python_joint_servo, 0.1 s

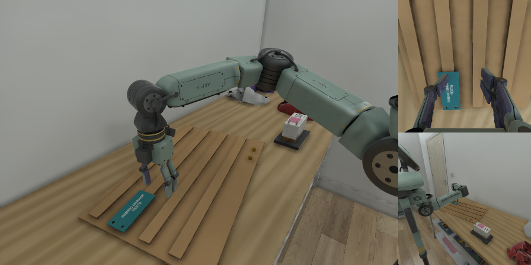R joints 20 107 -93 98 -74 86 151, 677 253 72, 0 -1 -100, -96 -27 0, 68. Torso joints 618. Base. Camera 296 501 479, 59 -64 -49, -73 -68 0
arm.servo_j([0.357, 1.862, -1.615, 1.715, -1.288, 1.494, 2.639])
arm.gripper.move(0.068)
torso.move(0.618)
base.move(0.000, 0.000, 0.000)

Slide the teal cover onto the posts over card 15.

arm.servo_j([0.204, 1.828, -1.649, 1.568, -1.313, 1.495, 2.626])
